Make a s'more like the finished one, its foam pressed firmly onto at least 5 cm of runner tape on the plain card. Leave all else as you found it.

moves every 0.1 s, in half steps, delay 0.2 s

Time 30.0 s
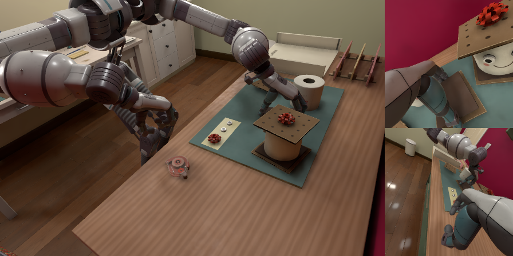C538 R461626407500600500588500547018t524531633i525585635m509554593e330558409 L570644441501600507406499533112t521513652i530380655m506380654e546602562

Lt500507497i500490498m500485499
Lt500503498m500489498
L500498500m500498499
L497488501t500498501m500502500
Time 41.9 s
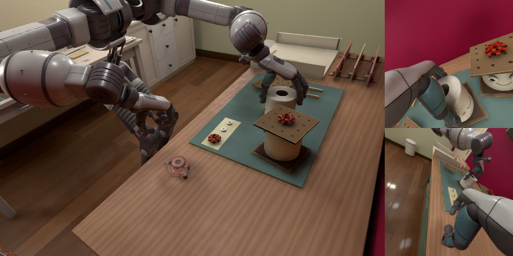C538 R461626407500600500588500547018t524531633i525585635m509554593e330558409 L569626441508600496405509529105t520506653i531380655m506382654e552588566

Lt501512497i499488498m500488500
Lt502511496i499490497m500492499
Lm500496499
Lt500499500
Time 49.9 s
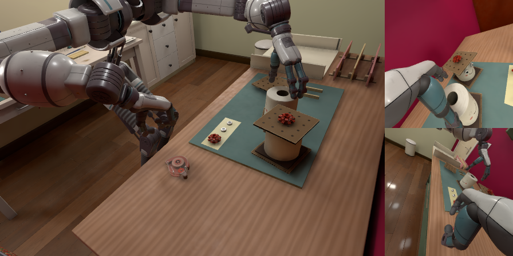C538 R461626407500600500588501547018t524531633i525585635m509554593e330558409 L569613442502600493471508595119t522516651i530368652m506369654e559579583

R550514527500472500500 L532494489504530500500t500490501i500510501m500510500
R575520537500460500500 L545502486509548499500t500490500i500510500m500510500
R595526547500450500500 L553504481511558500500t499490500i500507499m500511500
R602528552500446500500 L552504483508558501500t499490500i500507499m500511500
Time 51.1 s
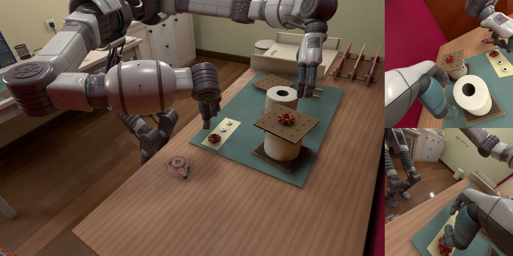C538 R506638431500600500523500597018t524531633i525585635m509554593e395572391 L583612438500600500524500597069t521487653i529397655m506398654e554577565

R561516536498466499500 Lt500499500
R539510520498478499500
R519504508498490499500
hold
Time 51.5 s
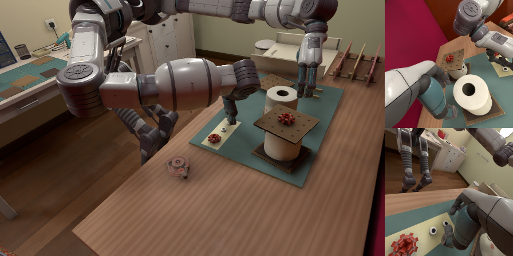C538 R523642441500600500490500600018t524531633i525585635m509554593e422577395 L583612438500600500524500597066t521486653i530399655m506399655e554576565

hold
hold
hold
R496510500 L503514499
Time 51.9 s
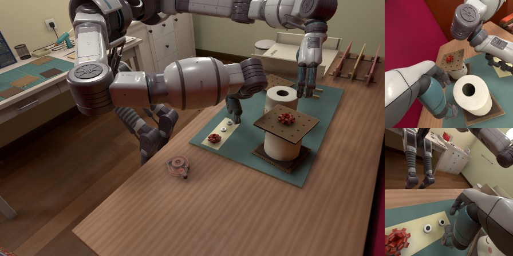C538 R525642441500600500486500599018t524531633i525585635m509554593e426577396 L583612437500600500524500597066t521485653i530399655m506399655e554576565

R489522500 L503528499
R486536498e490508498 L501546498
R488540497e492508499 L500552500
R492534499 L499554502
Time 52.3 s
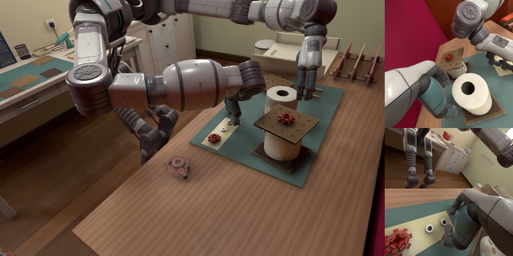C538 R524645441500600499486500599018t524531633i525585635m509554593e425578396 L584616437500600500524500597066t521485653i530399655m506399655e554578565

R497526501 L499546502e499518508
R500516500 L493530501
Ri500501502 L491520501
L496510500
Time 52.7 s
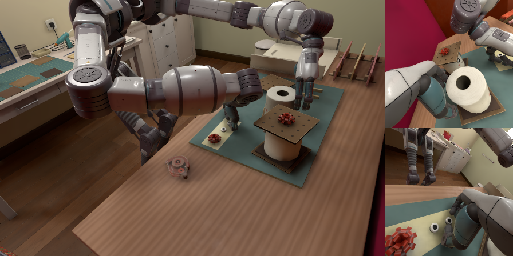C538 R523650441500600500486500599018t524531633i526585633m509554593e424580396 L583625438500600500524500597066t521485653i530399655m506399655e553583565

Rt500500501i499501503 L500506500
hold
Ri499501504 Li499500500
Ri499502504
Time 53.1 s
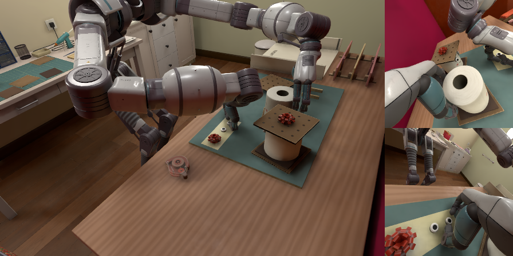C538 R523650441500600500486500599018t524531633i526585633m509554593e424580396 L582627438500600500524500597066t521485653i530399655m506399655e553584567

hold
hold
Ri499504504 L504504495
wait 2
Ri499505504
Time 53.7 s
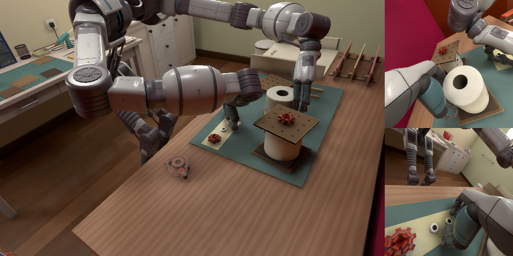C538 R523650442500600500486500599017t524531633i526584634m509554593e424580396 L582627438500600500524500597066t521485653i529399655m506399655e553584566

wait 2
R498508495t499500500i498506504
R496500494
R496498494
Rt501500500
hold
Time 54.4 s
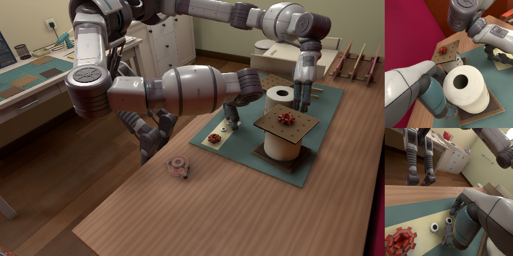C538 R523649441500600500486500599018t524531633i525586636m509554593e424580396 L582627438500600500524500597066t521485653i529399655m506399655e553584566

hold
hold
Rt500504500i501495499
Rt500505500i501492499
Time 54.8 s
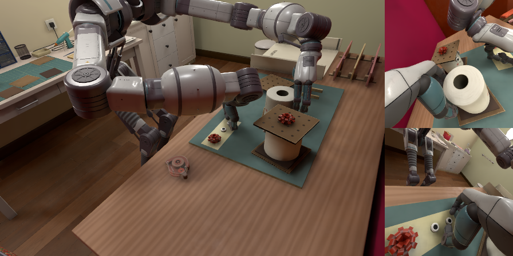C538 R522649441500600500486500599019t524531633i525587637m509554593e423579396 L582627438500600500524500597066t521485653i529399655m506399655e553584566

Ri501492498
Ri501493499
Ri501494500
Rt500501500i501495500
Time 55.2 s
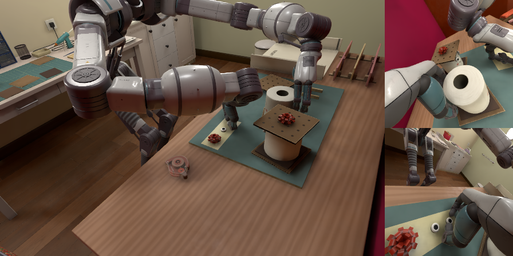C538 R522649441500600500486500599010t525536633i526579636m509554593e423579396 L582627438500600500524500597066t521485653i529399655m506399655e553584566

Rt500502500i501495500
Rt500503500i500499500
Rt500504500
Rt500501499i500498499
Rt500502498i501495497m500500498
Rm500500496
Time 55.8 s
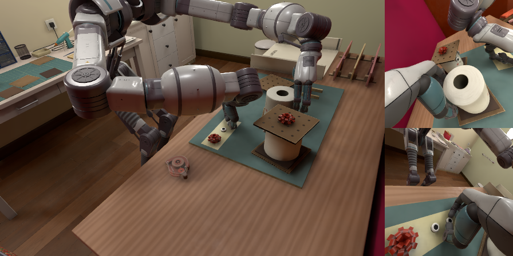C538 R522649441500600500486500599005t524539634i527575636m509554593e423579396 L582627438500600500524500597066t521485653i529399655m506399655e553584566

Rt500503499i501494498
Rm500500496
Rt500505499m500500496
Rt501505498i501495498m500500496
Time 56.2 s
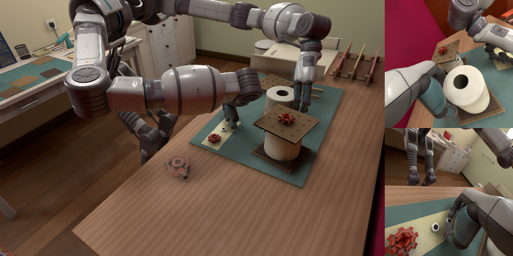C538 R522649441500600500486500599005t524538633i527573635m509555589e423579396 L582627438500600500524500597066t521485653i529399655m506399655e553584566

Rt501506498i501494498m500500496
Ri501494497m500500496
Rt501507497i501493497m500500496
hold
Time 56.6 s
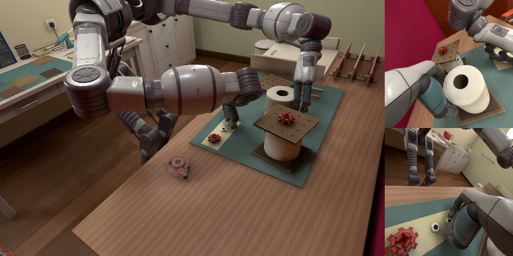C538 R522649441500600500486500599005t524538633i527573636m509555584e423579396 L582627438500600500524500597066t521485653i529399655m506399655e553584566

R501502498m500501497
R502500496
R501498492
R503496488
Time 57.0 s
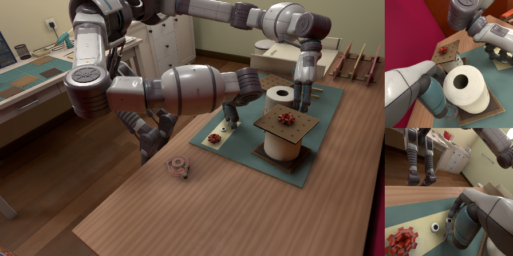C538 R522649441500600500486500599005t524538633i527573636m509555580e423579396 L582627438500600500524500597066t521485653i529399655m506399655e553584566

R503492488
R502488490
R499480493
R491474496i501492496 Li501500500
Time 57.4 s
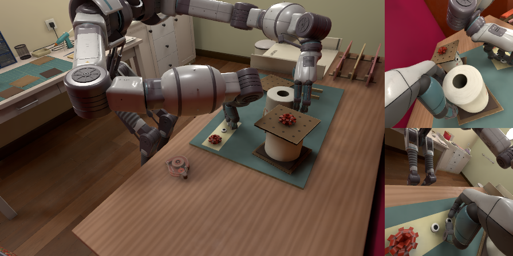C538 R523648439500600500486500599005t524539633i527573636m509556579e423579396 L582628438500600500524500597066t521485653i529399655m506399655e553584566

R499470508494500493500t501505498i501494497
R519468523484502481500t501504499i501495498m500500501e491474494
R534468538470502468500e491468494
R540470540461502458500t500505498m500500502e483470493
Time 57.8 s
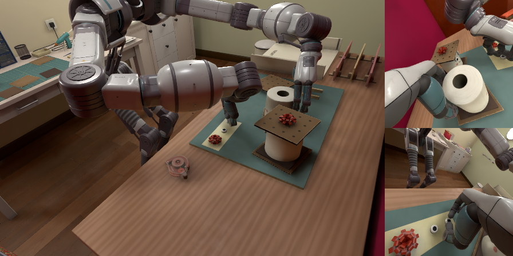C538 R522643439503600497486503599005t525539633i527573636m509556579e421577395 L582628437500600500524500597066t521485653i530399655m506399655e553584566

R537476541457502452500t500506498i501495497m500500501e481474492
R534482538457504448500i501494497m500500499
R533486535457504448500t501507497
R533486535457502446500t501508496i501493496
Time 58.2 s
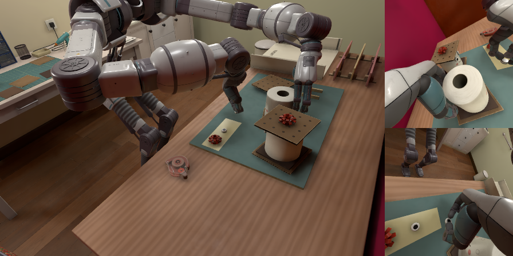C538 R531638446530591471493533594005t524538634i527572636m509556581e420571394 L582628438500600500524500597066t521485653i530398655m506399655e553584566

R533488535457502446500t501509496i501492496
R533490535457500446500
R536490534457500448500
R540490534457500448500
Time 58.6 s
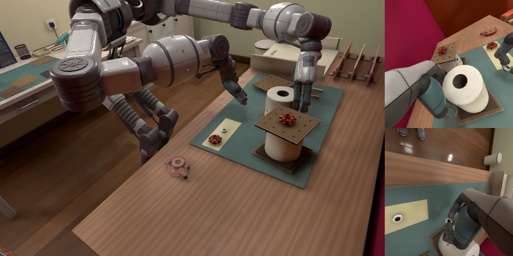C538 R539634451557562447512558581005t524538634i527572636m509556579e419571394 L582627438500600500524500597066t521485653i530398655m506399655e553584566

R542490534458502448500e544556520
R544490535460500449500e548560526 Li499501500
R538490529467500459500
R528492522477500471500
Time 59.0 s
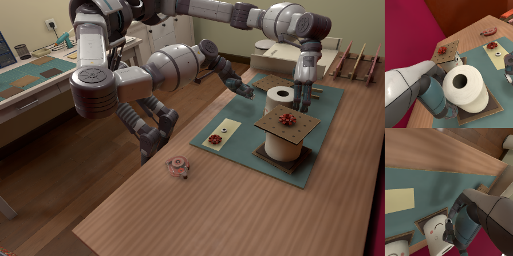C538 R547630456571528435532570564005t524538634i527573636m509556579e426580397 L582628438500600500524500597066t521485653i530398655m506399655e553584566

R515494511487500484500
R507500505 Li501500500
Rt500506498i501494497m500500499
R500502500t500504498i501496498
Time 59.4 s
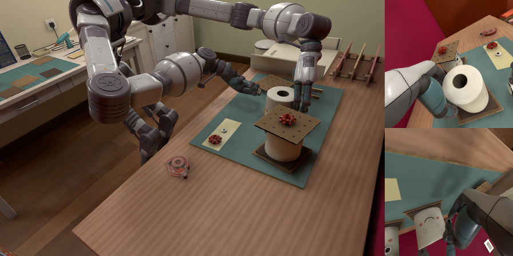C538 R553627461574500433547571552005t524538634i527573636m509556579e432588401 L582628438500600500524500597066t521485653i529399655m506399655e553584566

Rm500500501
R501502498m500500502
R505504489m500500503
R512508477
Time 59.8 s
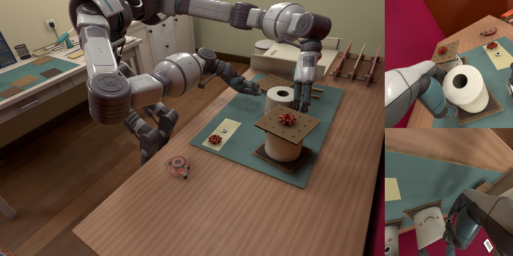C538 R553627461574500433547571552005t524538634i527573636m509556579e432589401 L582628438500600500524500597066t521485653i530399655m506399655e553584566

R522510462
R530512454
R527508459 Li499500500
R521504476500500500500e501490498
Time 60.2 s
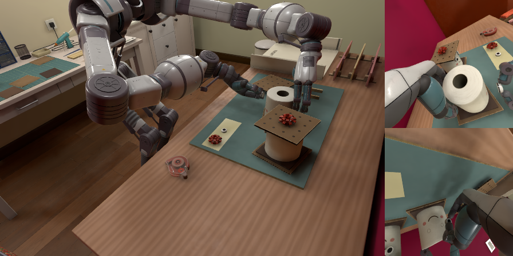C538 R556628457574500433547571552005t524538634i527573636m509556581e431588400 L582628438500600500524500597066t521485653i530399655m506399655e553584566

R514500486
R513498488
R514500486t501505499i501495498 Li501501500
R514498486t501506498m500500499 Li502503500
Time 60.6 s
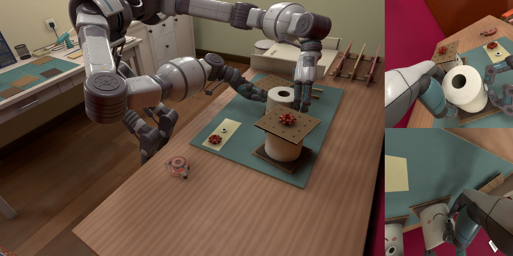C538 R560630451574500433548571552005t524538633i527572636m509556582e430587400 L583627438500600500524500597067t521485653i529397655m506399655e553584566

R511498489i501494498m500500498 Li502506500
Rt502507497i501494497 Li503508500
Rt502508498i501493497 Li503510500
Rt502509497i501492496m500500499 Li503511500
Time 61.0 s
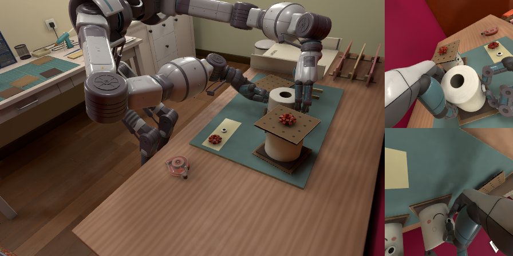C538 R562630450574500433547571552005t524538633i527572636m509556580e431587400 L583627437500600500523500597069t521485653i528392654m506399655e553584566

Li503513500
Li503514500
Lt500498500i501504500m500501500
Rt501504499i501496499 Lt500494500i501504500m500502500
R506498491t500500501i500499500 Lt501490499i501506500m500503499
Rt500499500i500501500 Lt501492499i501508500
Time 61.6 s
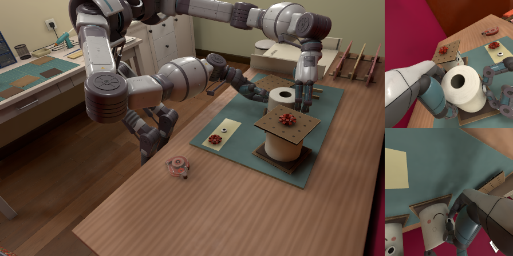C538 R562630450574500433547571552005t524538633i527573635m509556579e431587400 L583627437500600500522500598068t521485653i529394655m506399655e553584566

Lt501497500i501508501m500501500
R505498493t500498500i500502500 Lt501500500i501507500m500499500
Rt500498500 Lt501501500i501506500
Rt500494500i499506500m500500501 Lt501502500i501504500m500499500
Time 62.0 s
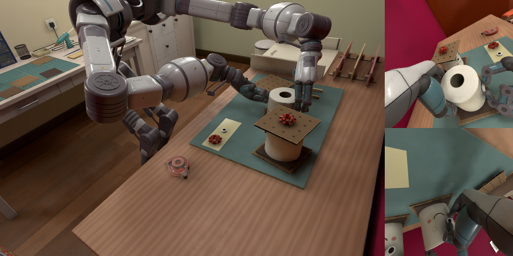C538 R562630449574500433547571552006t523538633i527574635m509556579e431587400 L583627437500600500523500597064t521480653i529391654m506402654e553584566

Rt501490503i498513501m500499506
Rt501487502i497518500m500500507 Lm500499500
Rt501485502i498517500m500500507
Rt500485503i499507500m500500507 Lt500503500i501508500m500498500
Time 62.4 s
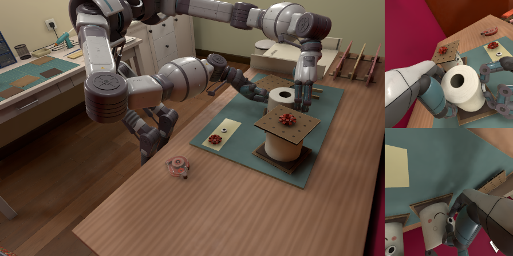C538 R562630449574500433547571552014t523532633i526580635m509555581e431587400 L583627437500600500523500597066t521483653i529392654m506401654e553584566

Rt500488503i500500501m500499506 Li502509500
Rt500492503i500498500 Lt500502500i502510500
R502498496t500496503i500498500m500500502 Li502509501m500500501
R501498498t500499503
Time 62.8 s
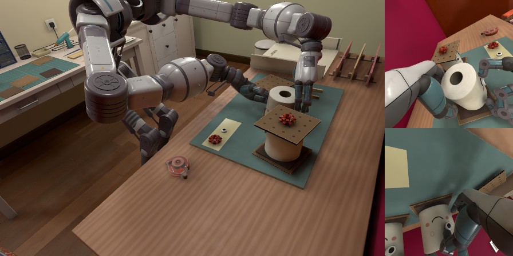C538 R562630449574500432548571552036t524518634i524594635m509555591e431587400 L583627437500600500523500597068t521485653i528394654m506399654e553584566

R497498501t500500503 Li502507500
R494498504t501501502
R491498505t501501501 Li502505500
R490498509t501501501 Li502503500
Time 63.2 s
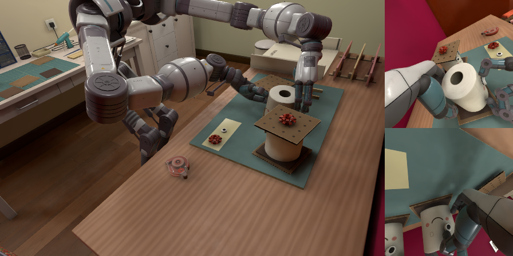C538 R562630450574499432548571552035t523517637i524592635m509554593e431587400 L583627437499600501522500597066t521485653i529400655m506399655e553584566

R487498512t500501500
R482500517t499501500 Li501500500
R479500520t499502500 Li499497500
R469504513505500509500t499502499 Li498496500
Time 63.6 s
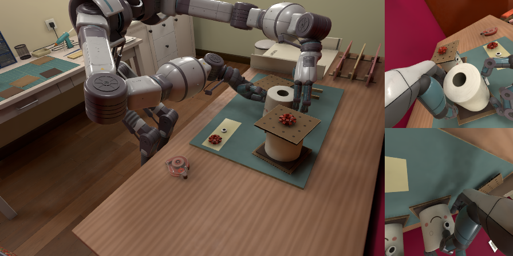C538 R559629452574500432548571552033t524519638i524592635m509555593e430588400 L582628438500600500523500597064t521485653i531404655m506399655e553584566

R453508494512500522500t500503498e472466484 Li498496500
R443510477522500537500t501503496e459440474
R444508468530498549500 Li500499500
R451508467533496557500
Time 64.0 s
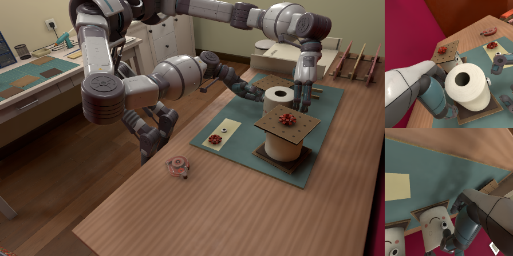C538 R555630454574504433545572553031t524521637i524592635m509555593e427586399 L582628438500600500524500597065t521485653i530400655m506399655e553584566

R458504466533496557500
R462504467535494557500e478462491
R464506466537494558500e487482495
R465508464539492559500e498494499
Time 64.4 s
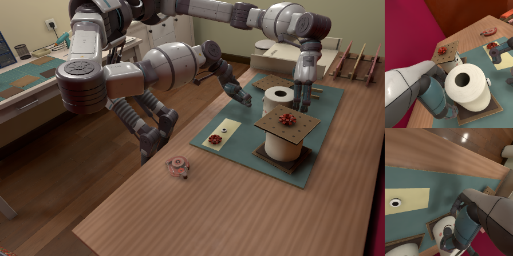C538 R542634448566544439516570569029t524524633i524592635m509555593e420572394 L582627438500600500524500597066t521485653i530399655m506399655e553584566

R466508462539490559500e510494502
R464510461541488558500e522494505
R463514463542488556500
R462516461543488554500
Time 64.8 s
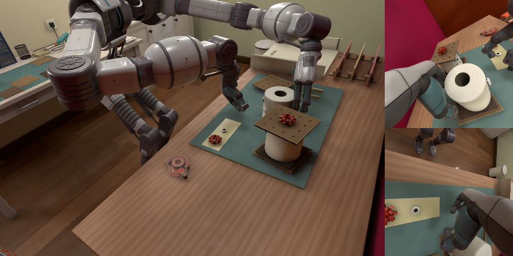C538 R535637443548575455491555583029t525524633i524592635m509555593e418570394 L582627438500600500524500597066t521485653i530399655m506399655e553584566

R460516460540486551500
R461518463534488544500
R471514471524492531500
R480508481514496519500
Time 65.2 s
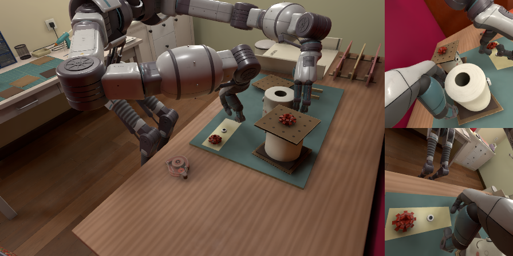C538 R526640436519597484468522592029t525524633i524592635m509555593e423572395 L582627438500600500524500597066t521485653i530399655m506399655e553584566

R490504492507498509500
R496500498
hold
hold
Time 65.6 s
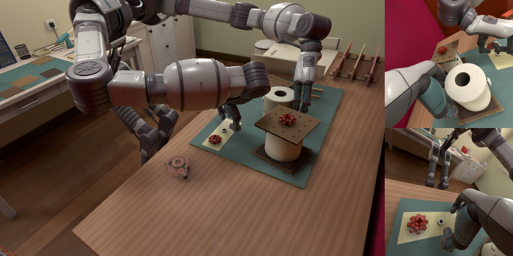C538 R519642432500600500461500592029t525524633i524592635m509555593e426575396 L582628438500600500524500597066t521485653i530399655m506399655e553584566

hold
hold
R493508495t499502500i500497500e496494498
R487516490t500504500i501495500
R483528489t500504500i501495500
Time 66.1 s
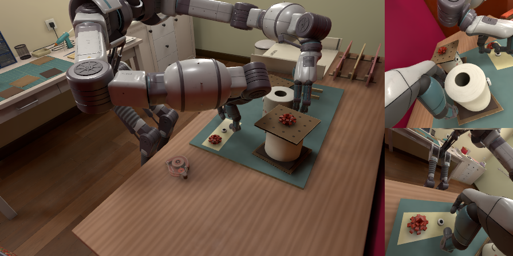C538 R519642432500600500461500592028t524524633i524592635m509555593e426575396 L582628438500600500524500597066t521485653i530399655m506399655e553584566

R484534491t500505500i500496500
R490534494i500498500
R495526496t500499500
Rt500501499i500497499m500500498
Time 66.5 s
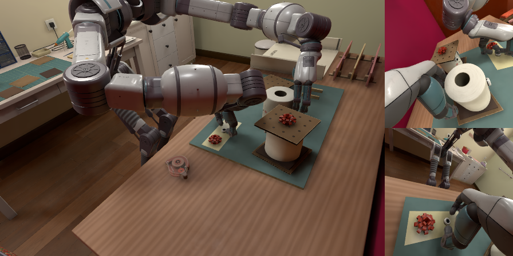C538 R516648430500600500461500592020t524529633i525586635m509555593e424576396 L582628438500600500524500597066t521485653i530399655m506399655e553584566

Rt500501500i500500501m500500501
Rt500501500i500499501m500499500
R501506498t500503499i500496500m500500498
Rt501506498i501494499m500499496
R501504498i501493499m500500496
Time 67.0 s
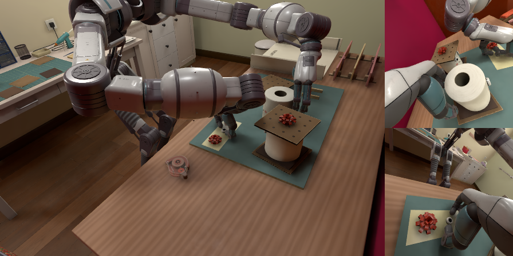C538 R516650430500600500461500592018t524531633i526584634m509554593e424578396 L582627438500600500524500597066t521485653i530399655m506399655e553584566

R501498498t500505499i501495499m500500496
R501494498t500504500i501496500m500500496
Rt500504500i500497500m500500496
Rt500503500i500497500m500500496
